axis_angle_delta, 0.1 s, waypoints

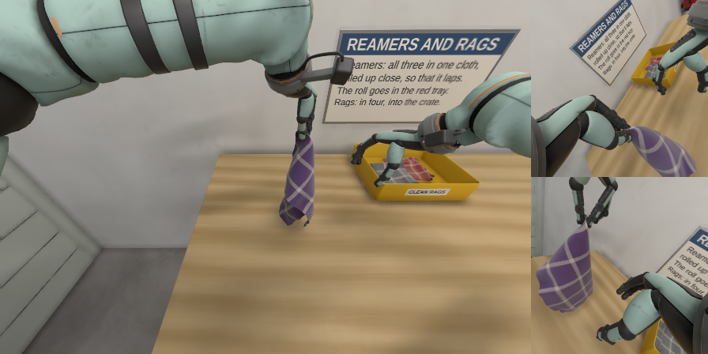R 496 -216 241, -3 29 -96, 96 27 6, 59, tips 13 4 104, 18 75 105, 3 75 105. L 518 -76 315, -4 -9 -100, -92 39 0, 0, tips 13 -31 105, 19 -41 105, 3 -43 102. Base. Head 0 30. Camera 173 -2 490, 77 0 -64, 0 -100 0

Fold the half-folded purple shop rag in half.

right position: -0.5 -0.7 0.1; rotation: -0.26 -0.12 0.96 3.7; gripper: 6.0; thumb: 0.0 -0.1 0.0; index: 0.0 0.0 0.0; middle: 0.0 0.0 0.0
left position: 0.4 0.1 0.5; rotation: 0.08 -0.13 -0.99 7.1; thumb: 0.4 -2.9 -1.4; index: -0.5 2.1 -1.1; middle: 0.0 0.3 -0.2
base: 0.0 0.0 0.0
head: 0.0 -0.1
